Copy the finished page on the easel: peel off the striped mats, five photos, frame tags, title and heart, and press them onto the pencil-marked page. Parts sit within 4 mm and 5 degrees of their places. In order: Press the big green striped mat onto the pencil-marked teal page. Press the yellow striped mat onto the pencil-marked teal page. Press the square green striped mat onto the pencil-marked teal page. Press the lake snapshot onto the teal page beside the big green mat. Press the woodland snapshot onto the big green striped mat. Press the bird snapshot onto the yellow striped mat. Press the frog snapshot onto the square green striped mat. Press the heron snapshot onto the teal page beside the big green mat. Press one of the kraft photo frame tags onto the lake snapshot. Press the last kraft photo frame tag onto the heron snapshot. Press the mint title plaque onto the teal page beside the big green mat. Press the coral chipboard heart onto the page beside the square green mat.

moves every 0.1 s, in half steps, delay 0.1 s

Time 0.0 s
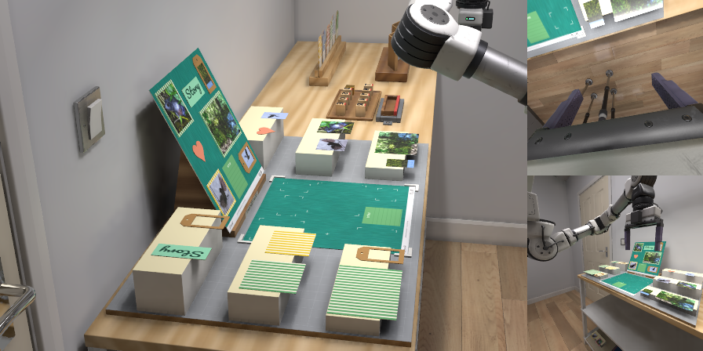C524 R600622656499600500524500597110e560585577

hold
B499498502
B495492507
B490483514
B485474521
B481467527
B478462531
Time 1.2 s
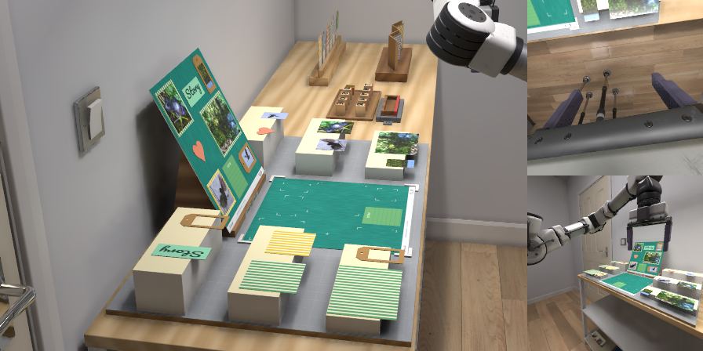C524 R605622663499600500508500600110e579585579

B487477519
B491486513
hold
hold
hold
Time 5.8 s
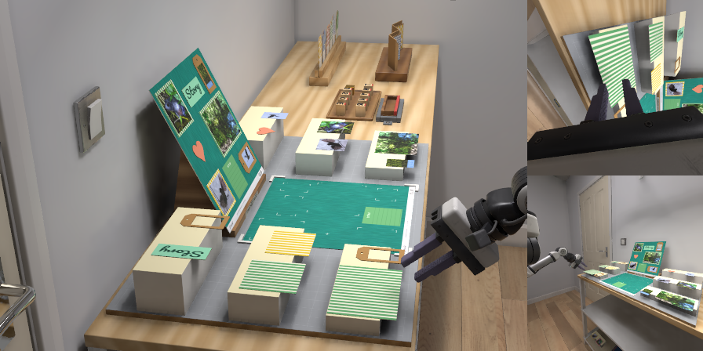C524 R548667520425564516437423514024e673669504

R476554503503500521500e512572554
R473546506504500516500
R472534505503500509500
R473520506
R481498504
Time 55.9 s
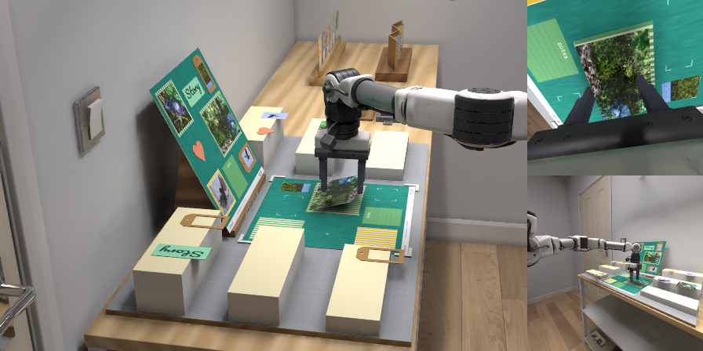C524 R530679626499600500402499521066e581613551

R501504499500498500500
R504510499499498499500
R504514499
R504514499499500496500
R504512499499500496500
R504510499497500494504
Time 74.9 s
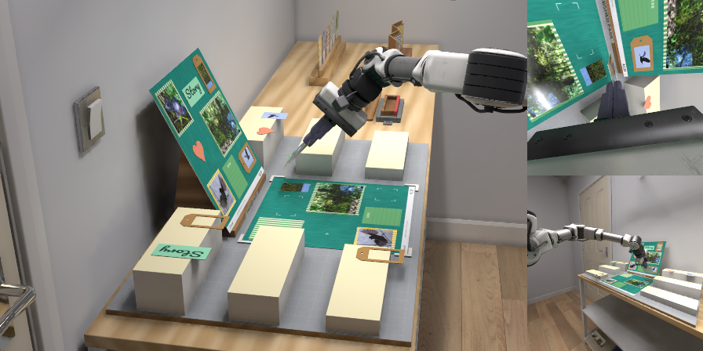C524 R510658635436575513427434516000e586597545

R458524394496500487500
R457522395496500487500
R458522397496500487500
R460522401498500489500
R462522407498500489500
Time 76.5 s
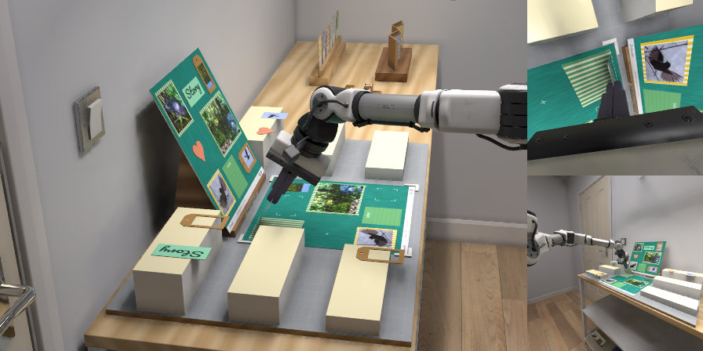C524 R493668593450586510416449518000e592605531

R500502500500500500540
R500502500500500500540
R500500500500500500540
R500500500500500500540
R500500500500500500532
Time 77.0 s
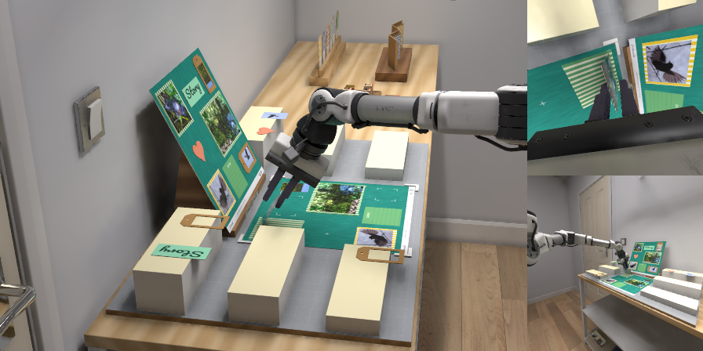C524 R493668593451586510416450519031e592605531

hold
hold
hold
R503504500499500496500
R507512499498500486500
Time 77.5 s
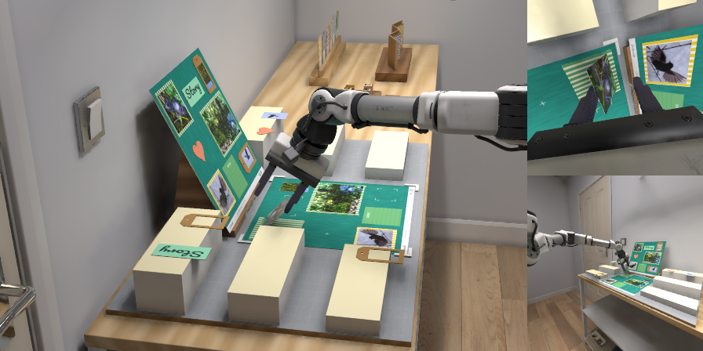C524 R493668593451586510416450519055e591605531

R511522498495500477500
R511526498494498470500
R511528498493498466500
R510526499491500464500
R509526497491500464500
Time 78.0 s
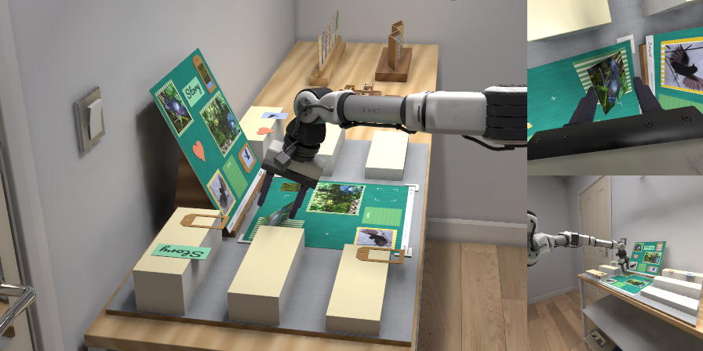C524 R495674593471596505406471520055e586608540

R507524499493500466500
R506518497494500470500
R504514499494500476500
R504508499496500484500
R503504500497500491500
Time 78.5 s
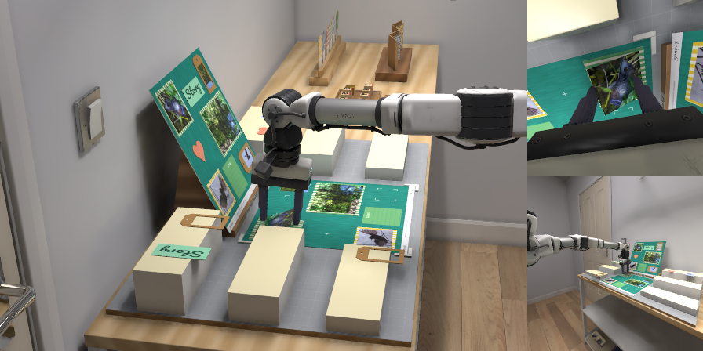C524 R496679592497600500402497521055e580613554

hold
hold
hold
R500504500
R500508500500502500500
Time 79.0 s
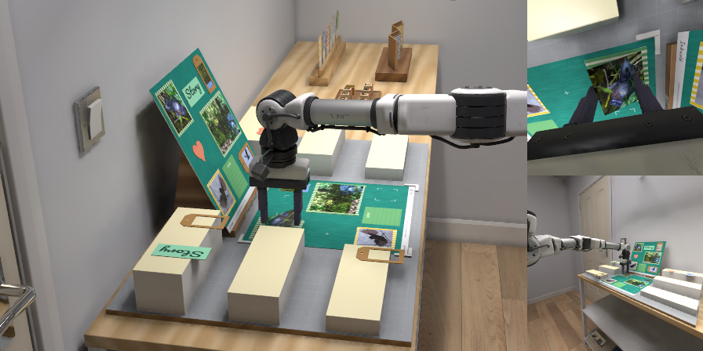C524 R497679592499600499402499521055e579614555

R503512500500502497500
R503514500499502496500
R504512499497500494500
R506510497497500494504
R506508497
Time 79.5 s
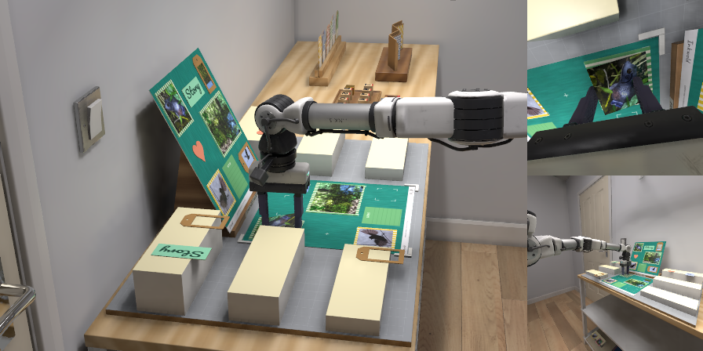C524 R498682592502600498402503522055e579615557

R504506499500500497500
R503506500
R503510500
hold
hold
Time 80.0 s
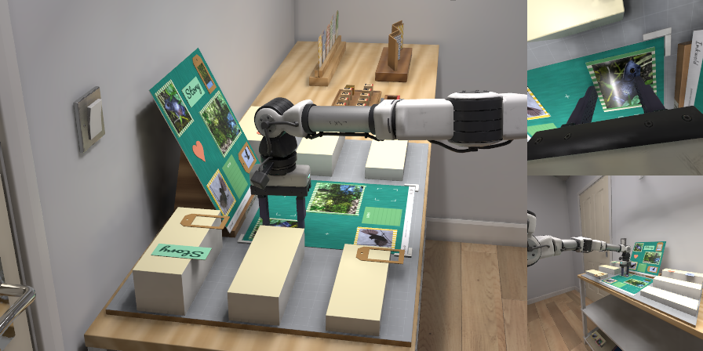C524 R498683592503600498402503522060e579616557

R501496501
R501482504
R502474531501500504500
R502472561504500513464
R505474591505500520500
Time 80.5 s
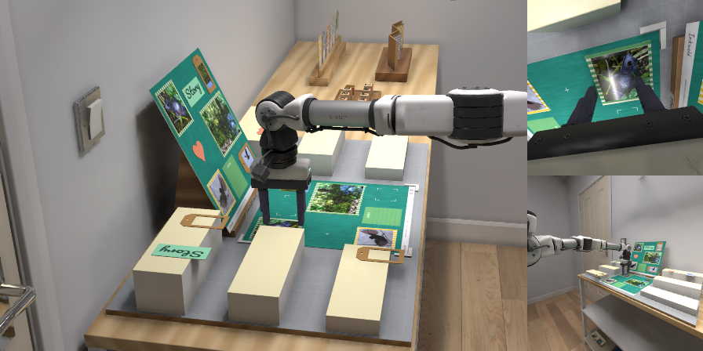C524 R499679598499600499402500522059e579613557

R505472602505500523500
R506470612506500524500
R506468612506500524500
R504468613506500524500
R505468611506500524500
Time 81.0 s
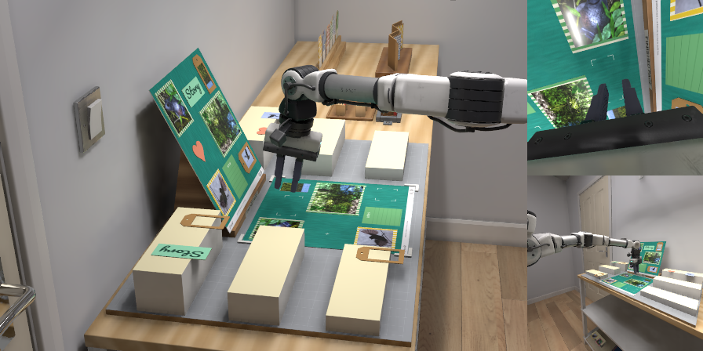C524 R500671625479598504405479521023e579607561

R506468612506500527500
R505468611506500527500
R506468612508500526500
R505466611506500524500
R506466612505500526500
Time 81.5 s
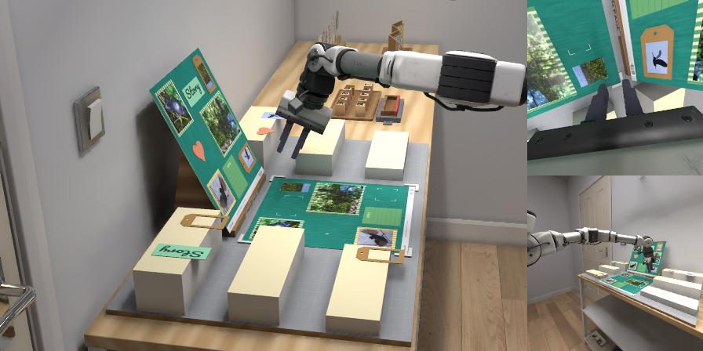C524 R502663653458590509412457519023e578602573

R505466611505502526500
R505468611506502527500
R506468609508500526500
R506470609508500526500
R506472606505500526500
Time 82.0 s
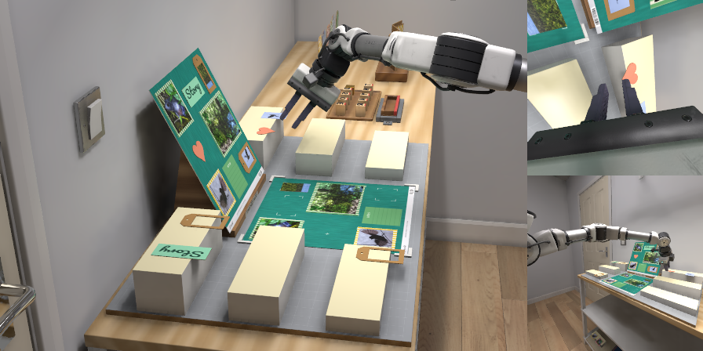C524 R503655680440579514423438517023e579599592

R506482604505500526500
R508490599505500523500
R505500585505500520500
R505506567504500516500
R502506537
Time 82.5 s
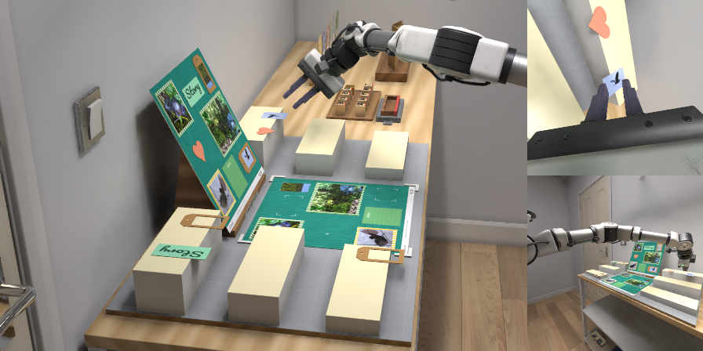C524 R505653703426566516436425514023e583603611

R501502513501500504500
hold
hold
hold
R496518501503502509500
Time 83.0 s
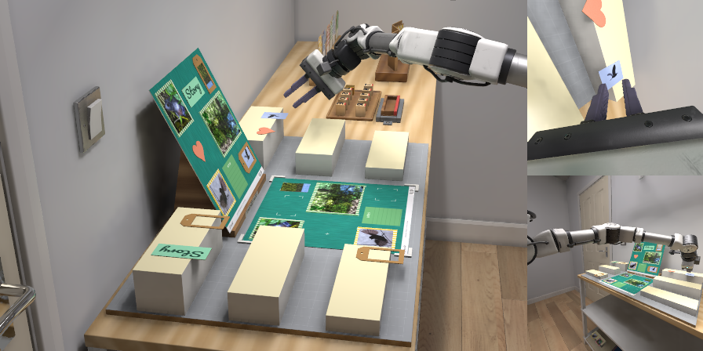C524 R505653705425564517437423513023e583603612

R491534503504502516500
R487548504504502519500
R483544505505500517500
R479532506502500511500
R477520505
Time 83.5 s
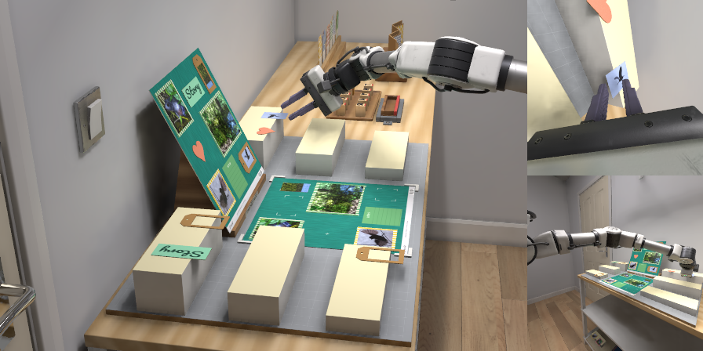C524 R501662706418554519448416511023e583609613

R481500504
R490488501
R494476503
R496470501501500501500
R499470501
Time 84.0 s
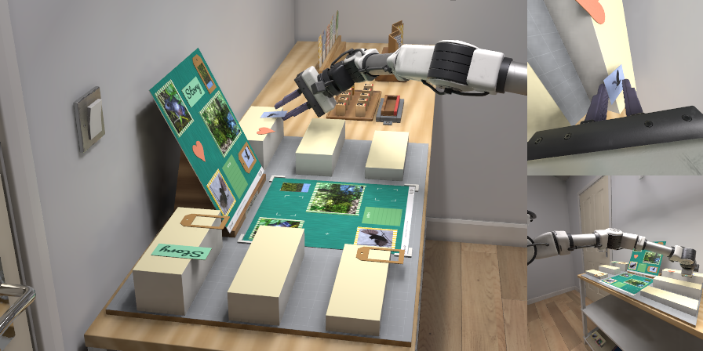C524 R498659707417553519448415511023e583609615

R496476501
R496484501
hold
hold
R500502500500500500477
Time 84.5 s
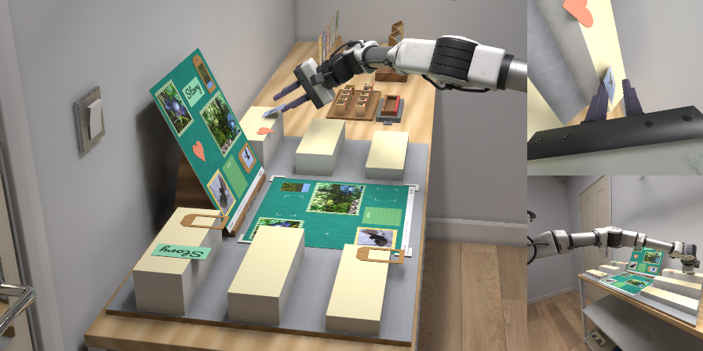C524 R498656707417553519448415511023e584608615

hold
hold
hold
hold
hold
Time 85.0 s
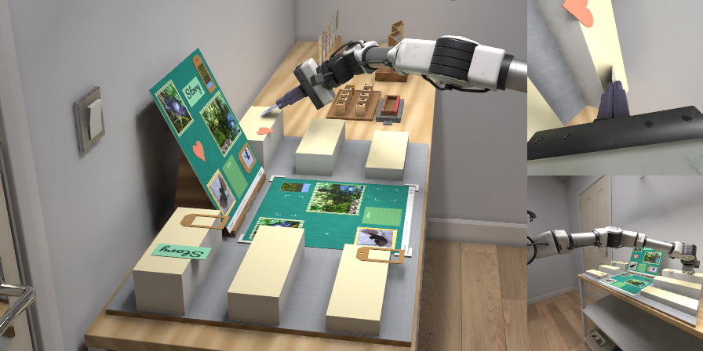C524 R498656707417553519448415511000e584608615

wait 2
R510484488500510497500
R522472471497520494500
R533472453497528491500
R541490448496534490500e485448396
R546500444496536490500
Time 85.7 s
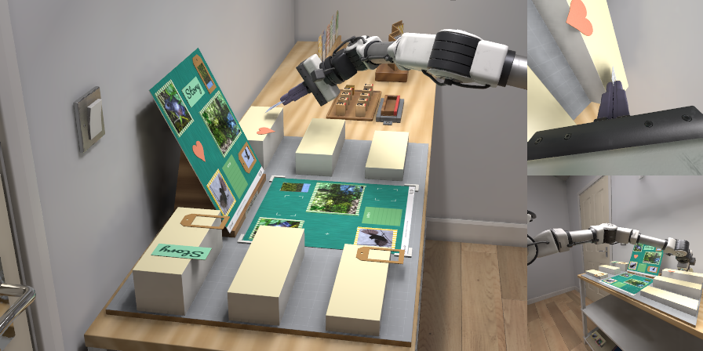C524 R503652700423556530447417520000e580599598

R549504441495538488500
R549504441495538488500
R547506439493538490500e502486400
R547504442493538490500e504500401
R547504439492538491500e508500408
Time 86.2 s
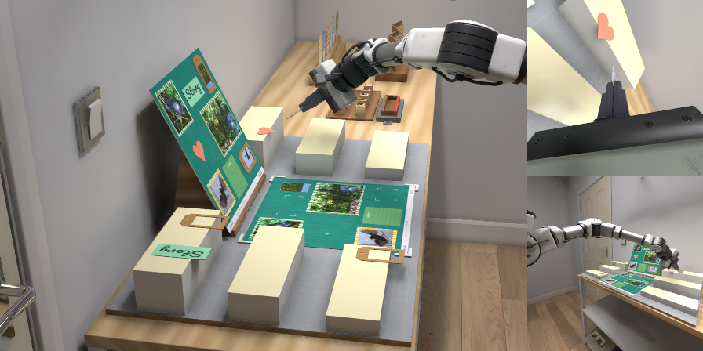C524 R515653686440564548451423541000e580593573

R549504441492538491500
R550504440490538493500
R549504438490538493500
R548504437490538493500
R548504437490538493500
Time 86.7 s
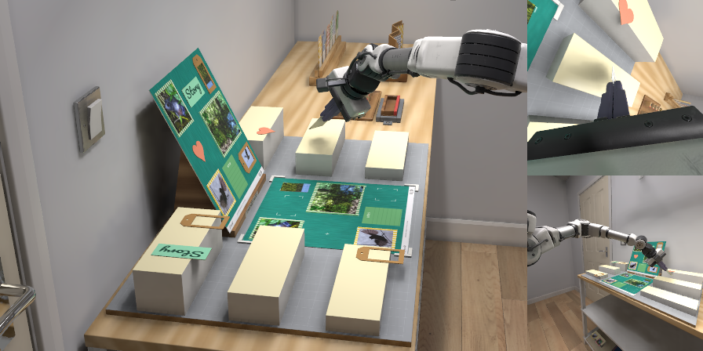C524 R527655671462572558462430561000e584592553

R549504438489540494500
R550504437489540494500
R550504437489538497500
R549506435489538497500
R548508434489538497500
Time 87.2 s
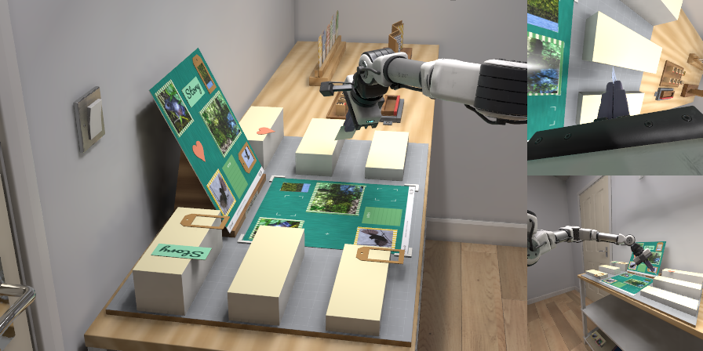C524 R539656655484579560483438577000e589601538

R548514434489538497500
R548524434487538498500
R546542438489536500500
R543556441489534500500
R536560450492528500500
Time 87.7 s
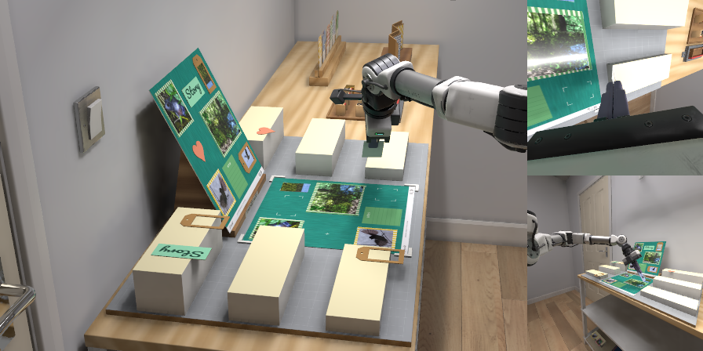C524 R551662639503585553508447584000e593609527

R525550463493522501500
R516530479
R506512492497504500500
hold
hold
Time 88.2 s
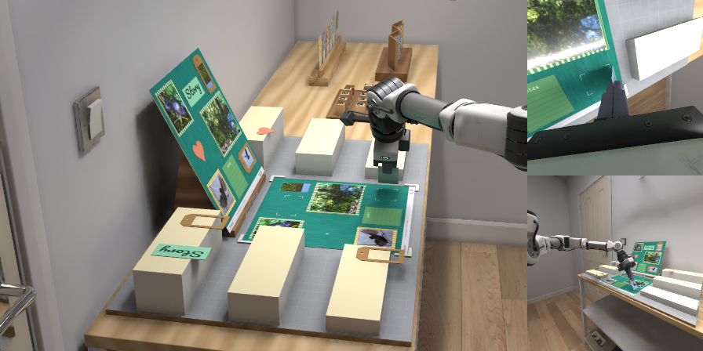C524 R555671632510587549519450585000e595612525

hold
R498510504
R498518507500500500540
R500518506500500500540
R499506501500500500540
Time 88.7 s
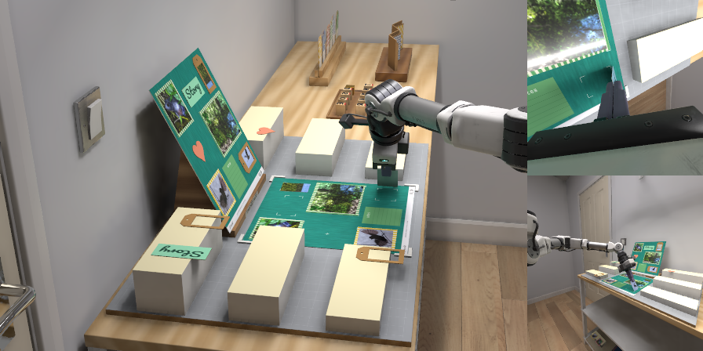C524 R555674633510587549519450585000e594613526

R500500500500500500540
R500500500500500500536
hold
hold
hold
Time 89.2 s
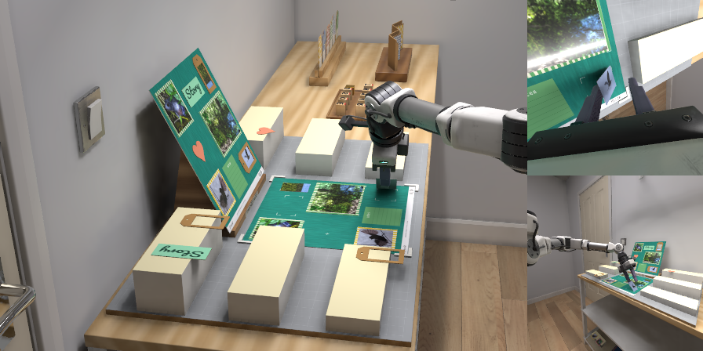C524 R555674633510587549519450585042e594614526

R500500500499500499500
R499504496490500501500
R497510494481500504500
R499516493473500506500
R499520493467500506500
R499518493464500509500
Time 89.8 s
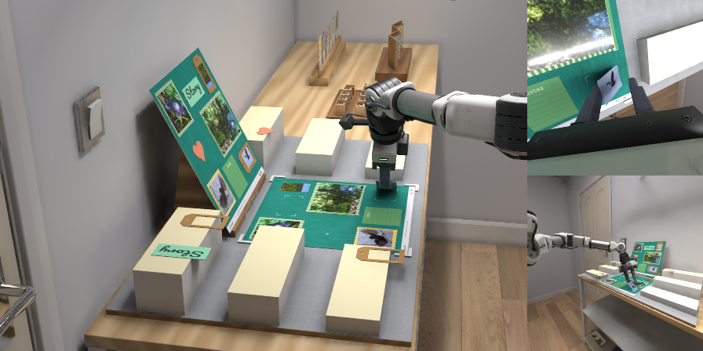C524 R554677631507594533520466592042e591606532

R499516493464500509500
R500514494464500509500
R500514494466500507500
R499512496470500506500
R499508496479500503500
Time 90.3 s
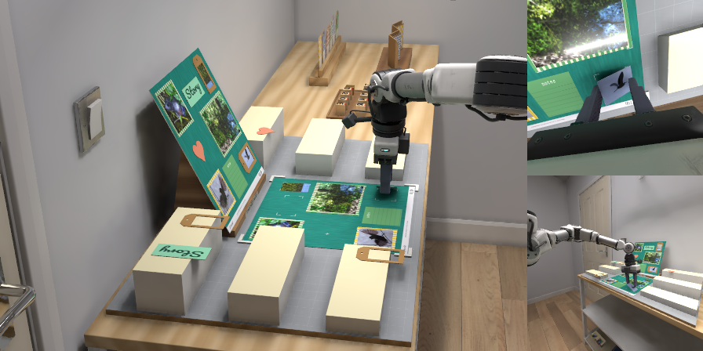C524 R554680630500600505521495598042e586596546

R499504499489500502500
hold
hold
hold
R501502499500498500500
R502506496499498501500
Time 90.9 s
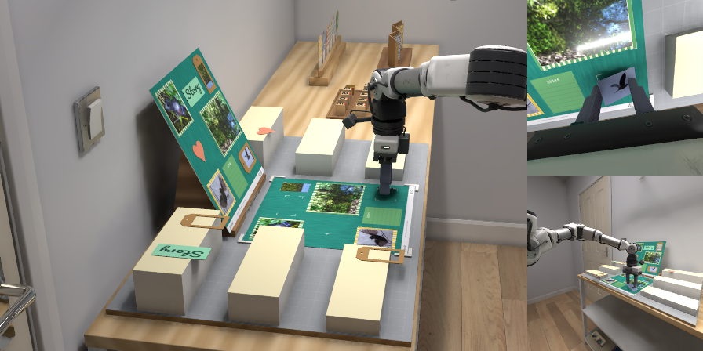C524 R554681630499600500521501598042e585595549

R500510494496498501500
R500512494493500501500
R499512496491500503500
R497508494491500503504
R497506494493500501500
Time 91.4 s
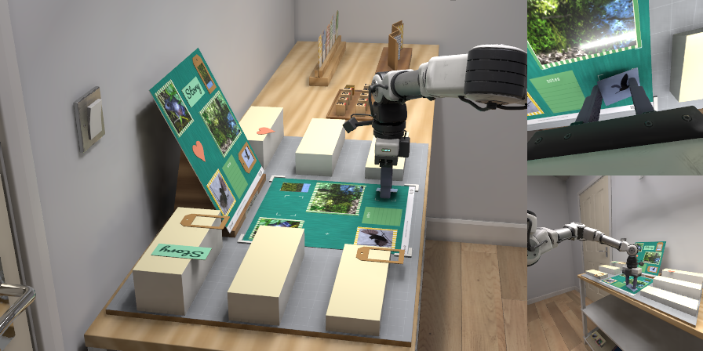C524 R554683629497600495520506598043e584595551

R499506493
R500508497
R501510499
R500510500
hold
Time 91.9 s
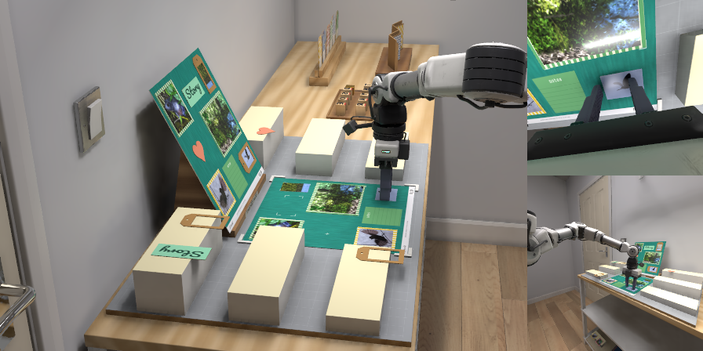C524 R554684627497600493520508598045e584595552

hold
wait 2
R501496501
R501484499500498500500e506484500
R502478487504490499500
R502476470510482499478
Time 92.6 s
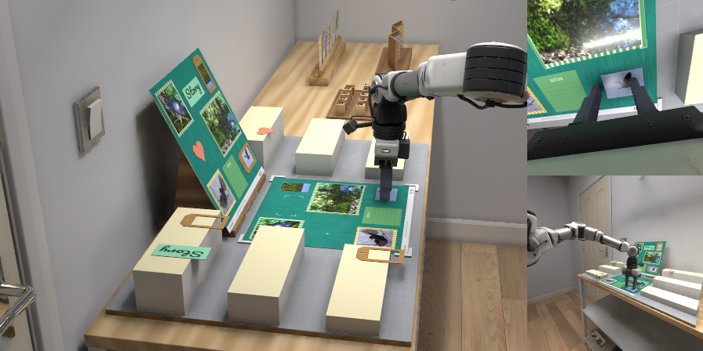C524 R554682627498600493519507598046e585593551

R503480456516474499500e529500432
R503482451518470499500e536520412
R503482448520466498500e541524409
R503482445521466499500e550514413
R503484445520466501500
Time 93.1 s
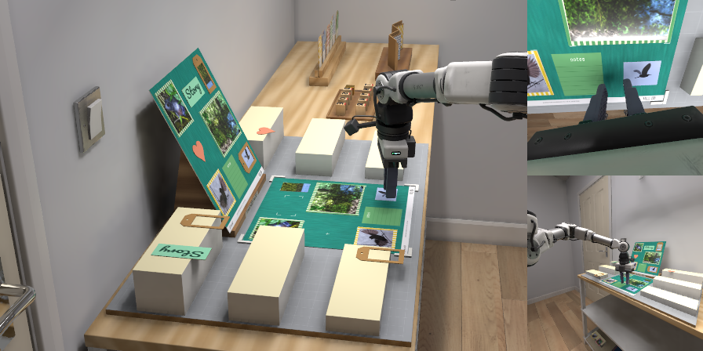C524 R555677616499600507494493600024e595595531

R503488445520466504500
R502488446518466505500
R501488445520468506500
R501488445520468506500
R499488443520466506500
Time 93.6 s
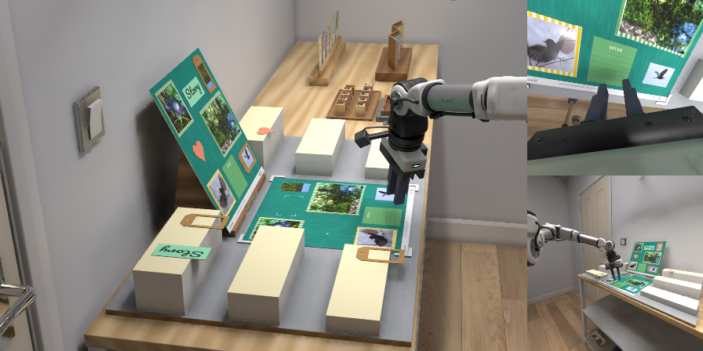C524 R555674602490597523467476591024e610596513

R499488443518466508500
R499488443517466509500
R499486443517468512500
R498486442517466512500
R496486440515466513500
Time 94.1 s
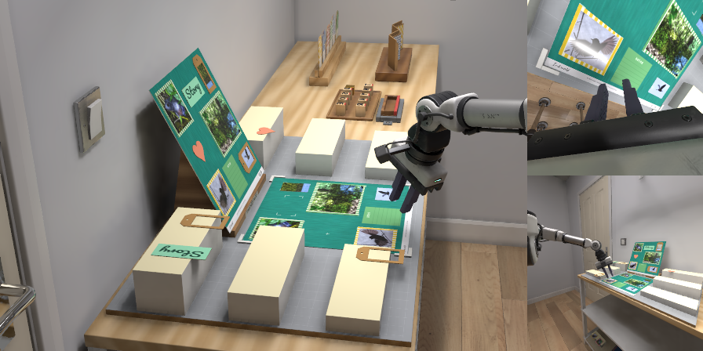C524 R555671587475591532446459573024e630597501

R496488440515466513500
R496488440514468515500
R496488440512468516500
R498486439512466516500
R498486439512466516500
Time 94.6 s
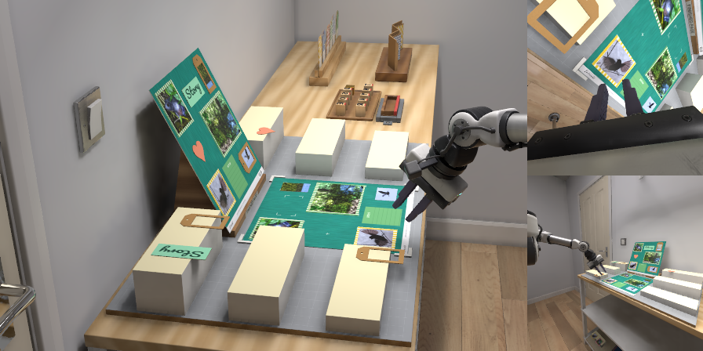C524 R554668572454583533434444550024e649599494

R498488436511466517500e570516487
R498492436509466519500e568524488
R498498436508466520500
R498502439506468519500
R498504448505472517500
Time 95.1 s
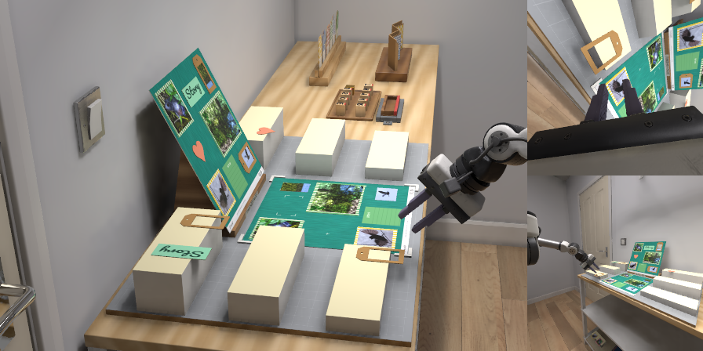C524 R554666557434571523433430524024e666607491

R497506459504478513500
R499504476501488507500
R500502492
hold
hold
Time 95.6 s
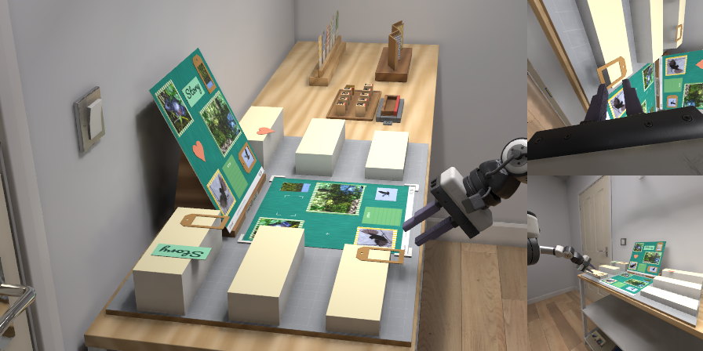C524 R554667550426566515436424515024e671615490

R496522501503500509500
R491542503505500517500
R484552504505500520500
R480544505504500516500
R476534506501500510500
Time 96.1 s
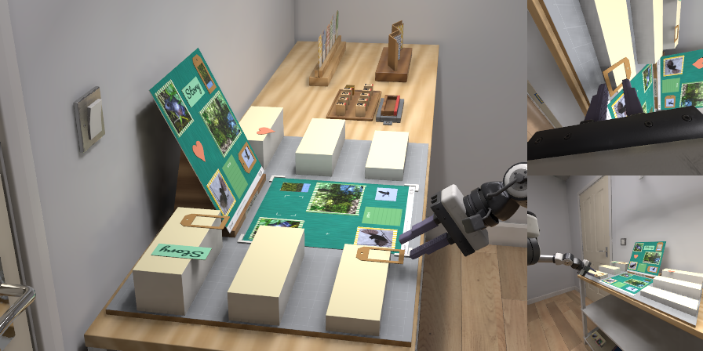C524 R551676550419556518445417512024e674634491

R474520505
R480502505
R489482502
R496470501
R496458501
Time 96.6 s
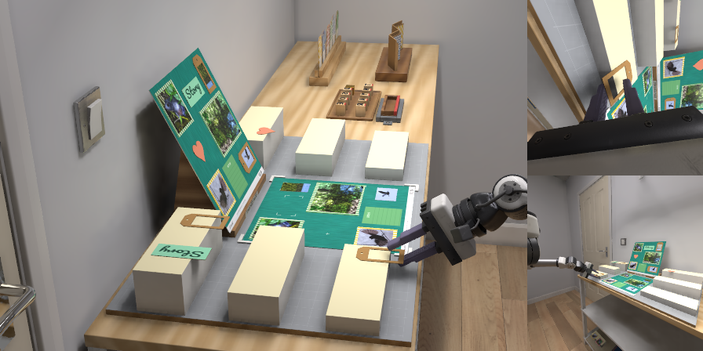C524 R547675551418555518447416512024e670636491

R493460501
R490464501e485460495
R493476501e489470497
Re494486500
hold
